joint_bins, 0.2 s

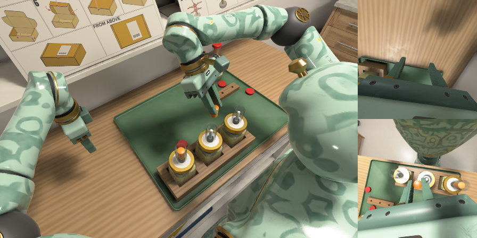R joints 129 7 -94 82 -93 143 3, 367 -17 261, -46 -18 -87, -37 93 0, 21. L joints 132 47 -114 84 -106 112 -94, 552 319 179, 0 1 -100, 100 -1 0, 60. Torso joints 264. Base. Camera 135 260 662, 51 -34 -79, -59 -80 -4

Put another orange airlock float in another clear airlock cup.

118 124 144 131 132 118 168 44 128 128 128 128 128 128 128 139 128 128 128 128
